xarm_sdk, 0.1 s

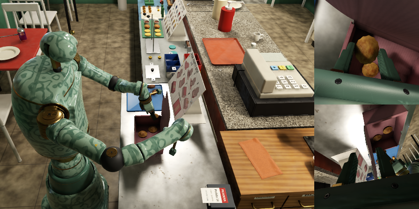R 567 -204 1064, -7 57 -82, -99 4 11, 35. L 511 85 936, 34 3 -94, 11 -99 1, 44. Base. Camera 384 -1093 2045, 9 75 -66, 99 -10 3
right.set_servo_cartesian([566.6, -204.4, 1063.6, 172.4, 34.4, -96.8])
right.set_gripper_position(270)
left.set_servo_cartesian([511.1, 85.2, 936.0, 179.3, -20.2, 6.6])
left.set_gripper_position(337)
base.move(0.0, 0.0, 0.0)

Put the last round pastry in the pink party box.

right.set_servo_cartesian([566.2, -204.4, 1063.6, 172.4, 34.4, -96.8])
left.set_servo_cartesian([503.4, 32.1, 933.4, 178.9, -20.3, 6.8])
left.set_gripper_position(324)
